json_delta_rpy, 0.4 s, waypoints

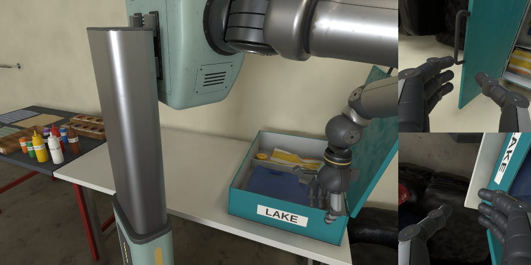R 283 -329 188, 0 -1 -100, 64 77 0, 40, tips 0 -29 145, 23 28 147, 0 28 147, -23 28 146. L 652 -188 593, 33 -47 -82, -46 68 -57, 31, tips 0 25 145, 23 -24 147, 0 -24 147, -23 -24 147. Base. Camera -278 -570 648, 50 76 -41, 83 -55 -1

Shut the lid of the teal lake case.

{"right": {"position": {"x": 5.0, "y": 3.9, "z": 0.0}, "rotation": {"roll": -0.1, "pitch": 0.1, "yaw": 0.0}, "thumb": {"thumb_x": 0.0, "thumb_y": 0.5, "thumb_z": -0.1}, "index": {"index_x": 0.0, "index_y": 0.1, "index_z": -0.1}, "middle": {"middle_x": 0.0, "middle_y": -0.7, "middle_z": -0.1}, "ring": {"ring_x": 0.0, "ring_y": -0.7, "ring_z": -0.1}}, "left": {"position": {"x": 6.1, "y": 5.5, "z": -2.0}, "rotation": {"roll": 0.0, "pitch": 0.1, "yaw": 0.1}, "thumb": {"thumb_x": 0.0, "thumb_y": 0.4, "thumb_z": 0.1}, "index": {"index_x": 0.0, "index_y": 0.0, "index_z": 0.5}, "middle": {"middle_x": 0.0, "middle_y": 0.1, "middle_z": 0.1}, "ring": {"ring_x": 0.0, "ring_y": -0.1, "ring_z": 0.5}}, "base": {"forward": -15.0, "left": -3.1, "turn_left": -2.8}}
